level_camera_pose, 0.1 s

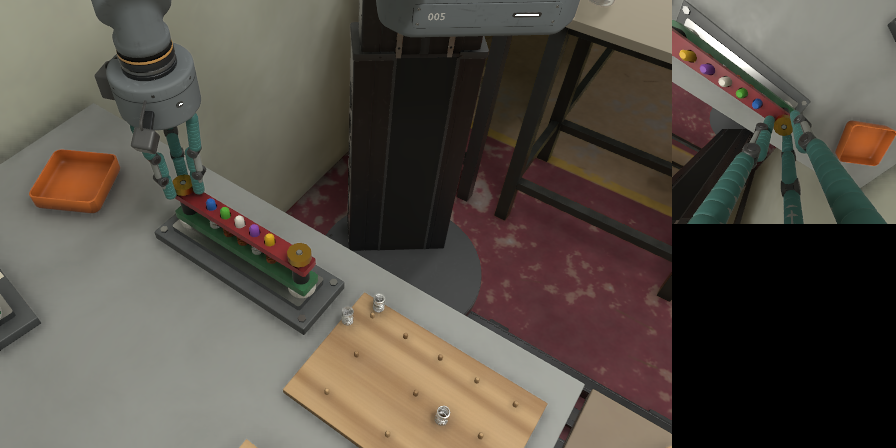R -218 627 597, 0 100 0, -71 0 -70, 30. Base. Camera 737, 0 77 64, 100 0 0
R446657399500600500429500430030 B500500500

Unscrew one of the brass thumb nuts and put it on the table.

R445657399500600500472500404021
